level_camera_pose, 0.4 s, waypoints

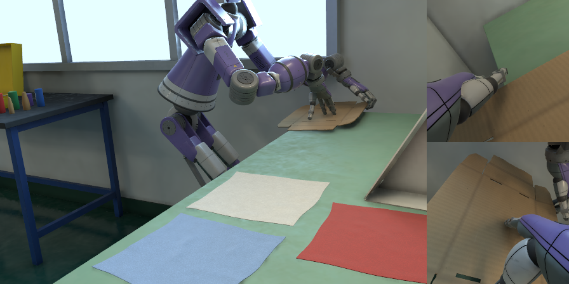R 366 410 1748, -13 98 -16, 63 21 74, 96, tips 15 -6 124, 26 134 107, 0 155 100, -14 136 107. L 561 427 1881, -6 99 -12, -90 -1 43, 0, tips 65 -96 80, 23 -80 105, 5 -84 111, -14 -79 106. Base. Camera 1228, -2 27 96, 100 8 0
R592603687487598484563521574096t500500500i500500500m500500500r500500500 L640607720494599488410499543000t500500500i500500500m500500500r500500500 B500500500

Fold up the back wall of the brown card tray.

R591604688485597482562524575096i497505495m509500500r501494503 L639604721494599488410500543000i501500500m500500501
